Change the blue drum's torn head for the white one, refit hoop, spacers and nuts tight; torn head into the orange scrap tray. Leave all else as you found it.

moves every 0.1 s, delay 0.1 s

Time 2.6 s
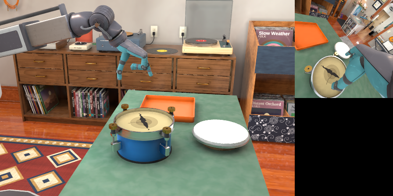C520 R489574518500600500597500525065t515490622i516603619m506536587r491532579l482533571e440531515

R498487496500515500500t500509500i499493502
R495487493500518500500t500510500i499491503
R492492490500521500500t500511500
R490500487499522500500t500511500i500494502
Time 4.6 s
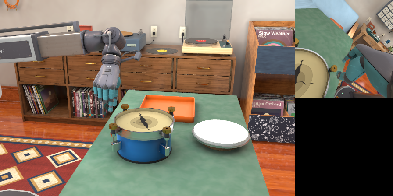C520 R470594493501600500479500402018t515522622i515572623m506536587r491532578l482532570e448549526

R499510499500508500500
hold
hold
R500501500500500501500
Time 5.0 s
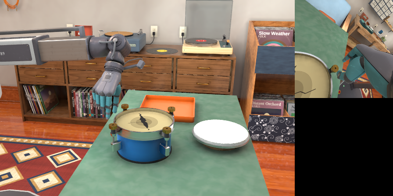C520 R470599492501600500465500406017t515522622i515573623m506536587r491532578l482532570e451552525

hold
R501501500
hold
hold
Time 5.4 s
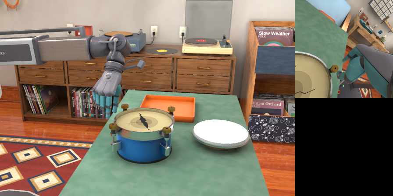C520 R470598492500600500465500406017t515522622i515573623m506536587r491532578l482532570e452552525

hold
R501502500
hold
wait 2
R500507500
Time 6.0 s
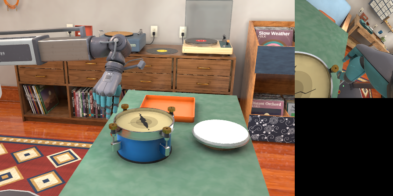C520 R470599492500600500465500406017t515522622i515573623m506536587r491532578l482532570e452552525

R501514499
R502520499
R502523499
R502520499
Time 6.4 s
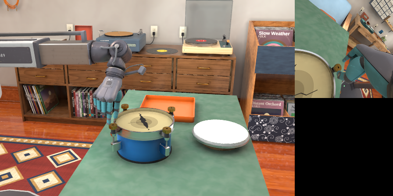C520 R470605492500600500465500406017t515522622i515573623m506536587r491532578l482532570e452556524

R502515499
R501509500
hold
hold
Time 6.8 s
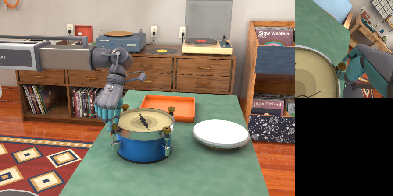C520 R471610491500600500465500406017t515522622i515573623m506536587r491532578l482532570e453562524

Rt499503500i500492499
Rt500505500i501491499
hold
Rt500505500i500498500
Rt500504500i500503500
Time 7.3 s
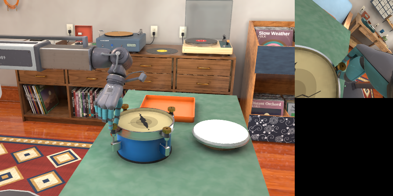C520 R471610491500600500465500406011t515525622i516566623m506536587r491532578l482532570e453562524

Rt500504500
Rt500505500i500503500
Rt500502499i500501500
Rt501512496i501489498m500499497r500499497l501500499
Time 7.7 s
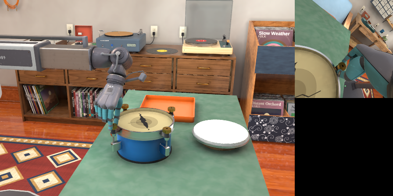C520 R471609491500600500465500406010t515527622i516569623m506536587r491532578l482532570e453561524

Rt502523491i503477494m500498496r500499496l501499496
Rt503529488i504471491m500498496l502499496
Ri504474492m500498496r500499496l502499496
R501501499500488500500t503528488m500498496r500499496l502500496
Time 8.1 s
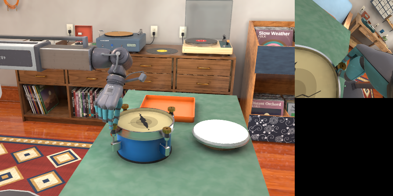C520 R471610491500600500465500406005t514529621i518564622m507534583r491531575l483531567e453562524

R501501499500466499500t505528487m500498496r500499496l501499496
R500501500500450499500t506528487m500499496r500499496l501499496
R500501500500445499500t506529487m500499496r500499496l500499496
R501501500500444499500m500499496r500499496
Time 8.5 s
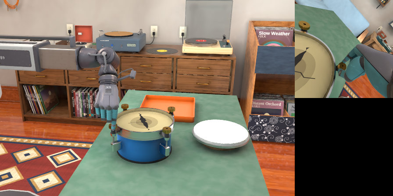C520 R471610492500600500517500401004t515530621i515565622m507533579r492530571l484530562e441562525

R501501500500444499500t504528488m500499496r500499496
R501501500500444499500m500499496r500499496l501501498
R501501500501444499500
R502501499501456498500t502515495i502487497m500500499r500500499l500501500
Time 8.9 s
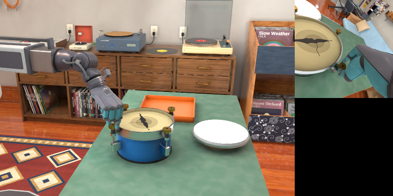C520 R471610492499600500583501445004t516529621i515565622m507532574r492528568l484530558e424561515

R502500499500478498500t499500500i500499500m500500502r500500502l500499501
Rt499500500i500501500
Rt499500499i500501500
Ri500501500l500500501
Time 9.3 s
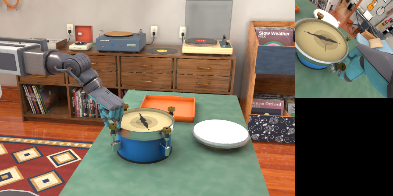C520 R471609492500600499596500471008t516526622i515565623m507531575r492528569l483530559e421562507

Rt500501499i500502500
hold
Rt499501500i500501500
R500500500i500499500
R499499501
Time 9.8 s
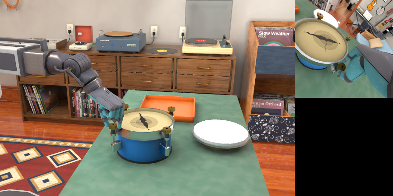C520 R471610491500600499596500471009t516525622i515567623m507532576r492528569l483530559e421562507

R499498501500507500500t499502499
R500500500500520500500
R500501500500530500500t500501500
R500502501500534501500
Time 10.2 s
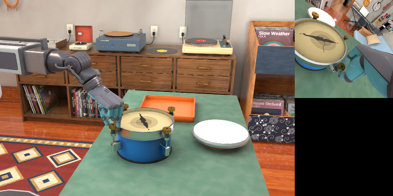C520 R471609491500600500591500459008t515526621i516566623m507532576r492528569l483530559e421561510

R500501501500527501500t501500500
R500501503499514500500
R500501510
R501502519i500498499
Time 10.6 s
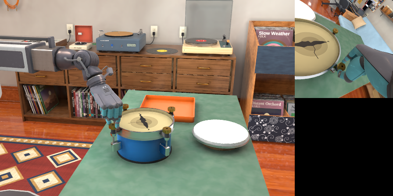C520 R471608492501600500570499429008t515526621i515567623m507532576r492528569l483530559e425561518

R508502514
R519501495i501493498
R515501482i500496499m500501501r500501500
R496501483t500498501i500502501m500502505r500501503l500500502
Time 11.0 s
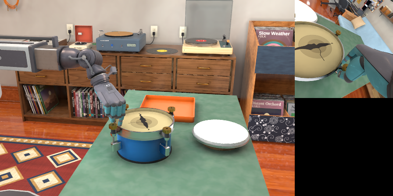C520 R475608495500600499570499428007t516526621i516565622m507532576r492528569l483530559e428561520

R484501484i499504502m500502506l499501507
R487501479t496499501m500502506r500501503
R487502485t492503499i500502500r500501503l500501504
R481502504t493510498m500501503r500501503l500501502
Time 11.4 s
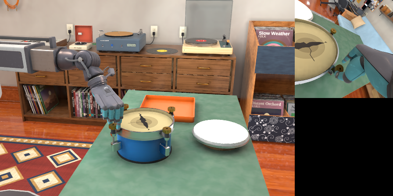C520 R472608488500600500570500428020t520516623i515568623m507534581r492529573l482530564e426561514

R486501517t497508498l500501502
R505501518t500502500i500501500m499501502r499501502l500501502
R517502517t502500500m499502502r499501502l500501504
R513502522l500501502
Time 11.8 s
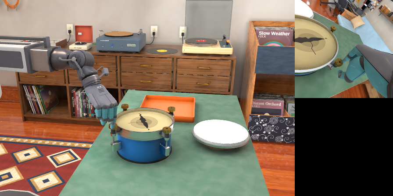C520 R468608491501600499570499428012t513526621i515571623m507535584r492530576l482531567e422561517

R512501514m500501501l500501502
R520501494i500497499
R515501482l500500502
R495501483m500500501
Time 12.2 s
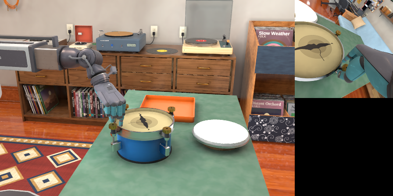C520 R475608495500600499570499429013t515525622i515570623m506536586r491531577l482532569e429561520

R484501484i500501500
R487501479
R488502484t493504500
R481502504t493510499
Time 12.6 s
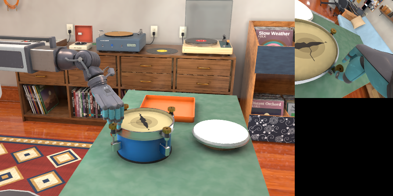C520 R472608488500600500570500429021t519517623i515570622m506536587r491531578l482532570e426560514

R480502515t497509499
R489501510t500502500r501500500
Rt502499500
hold
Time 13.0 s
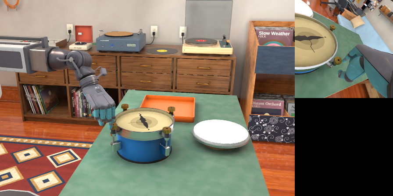C520 R465608490501600499570499429011t513527622i515570623m506536587r491531578l482532570e419561516

hold
R511501505r499500500
R520501511
R517502519
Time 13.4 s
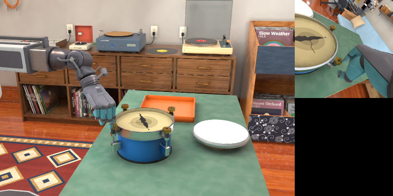C520 R467608491500600499570499429013t515525622i515570623m506536587r492531578l482532570e421561517

R510502521
R514501505i500497500
R520501486i500497500
R507501481i500499500
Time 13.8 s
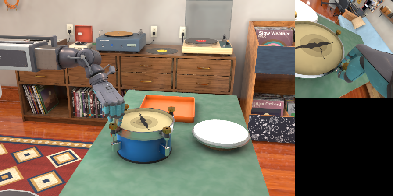C520 R473608497500600499570499428014t515525622i515570623m506536587r491532578l482532570e427561521

R488501484
R484501482
R488501478t495501500i500501500
R484502493t494507499
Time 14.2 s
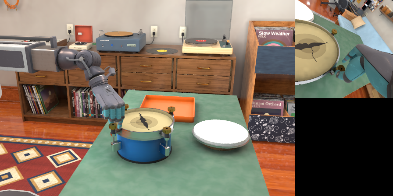C520 R472608489500600500570500429019t520519623i515569623m506536587r491532578l482532570e426560515

R480501512t496510498
R495501520t499505499
R514501516t501501500
R517502518
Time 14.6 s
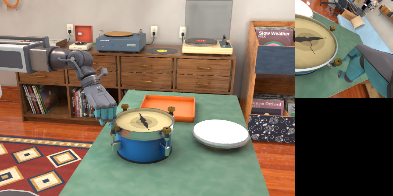C520 R467608491501600499570499429012t514526622i515570623m506536587r491532578l482532570e421561517

R510502520t501499500i500497500
R514501505
R520501486i500496500
R507501481i500499500
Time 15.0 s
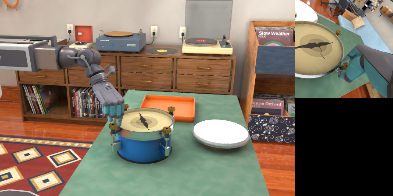C520 R473608496500600499570499428013t515525622i515570623m506536587r491532578l482532570e427561521

R487501484
R484501482i500501500
R489501479t494501500
R485502493
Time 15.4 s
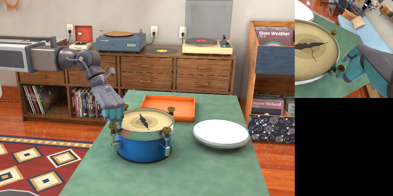C520 R472608489500600500570500429019t520519623i515569623m506536587r491532578l482532570e426560515

R480502512t496510499
R494501519t499505499
R513501516t501501500
R517502519
